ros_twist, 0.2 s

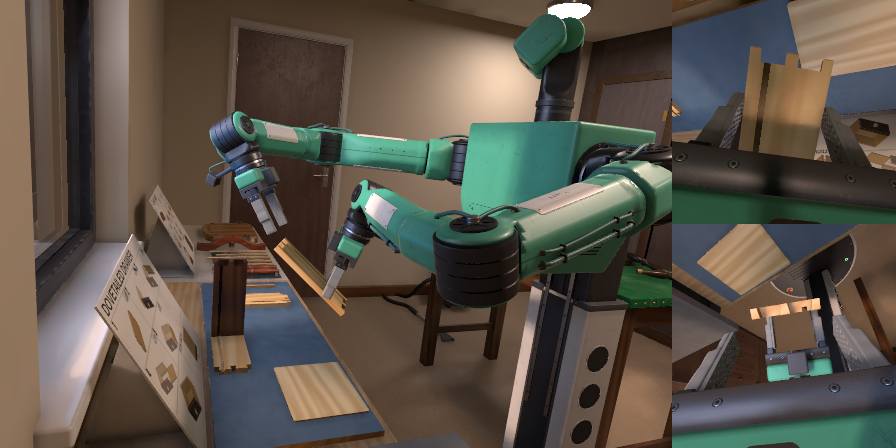R 620 -129 323, -45 22 -87, -42 -91 -1, 92. L 501 -80 199, 31 -15 -94, 42 91 -1, 75. Base. Camera 805 760 506, -33 -92 -19, -94 32 9

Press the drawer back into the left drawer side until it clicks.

right_twist: {linear: {x: 0.000, y: 0.000, z: 0.000}, angular: {x: 0.00, y: 0.00, z: 0.00}}
right_gripper: {position: 0.092}
left_twist: {linear: {x: -0.004, y: -0.004, z: 0.001}, angular: {x: 0.03, y: -0.02, z: -0.05}}
left_gripper: {position: 0.065}
cmd_vel: {linear: {x: 0.000, y: 0.000}, angular: {z: 0.00}}
